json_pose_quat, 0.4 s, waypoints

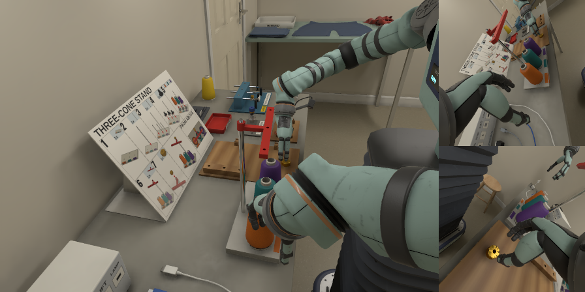R 381 -118 63, 0 0 -100, 0 100 0, 40, tips 13 13 105, 20 65 105, 6 66 105. L 360 322 203, 0 0 -100, -65 76 0, 62, tips 13 -2 105, 20 -77 106, 5 -76 105. Base. Camera 325 627 587, 28 -78 -55, -95 -29 -7
{"right": {"position": [0.381, -0.118, 0.063], "rotation": [0.002, 0.000, -1.000, -0.002], "gripper": 0.040, "thumb": [0.013, 0.013, 0.105], "index": [0.020, 0.065, 0.105], "middle": [0.006, 0.066, 0.105]}, "left": {"position": [0.360, 0.322, 0.203], "rotation": [0.002, -0.349, 0.937, 0.001], "gripper": 0.062, "thumb": [0.013, -0.002, 0.105], "index": [0.020, -0.077, 0.106], "middle": [0.005, -0.076, 0.105]}, "base": [0.000, 0.000, 0.000]}

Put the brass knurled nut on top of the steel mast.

{"right": {"position": [0.374, -0.129, 0.052], "rotation": [-0.001, 0.004, -1.000, 0.001]}, "left": {"position": [0.360, 0.322, 0.202], "rotation": [0.002, -0.349, 0.937, 0.002]}}
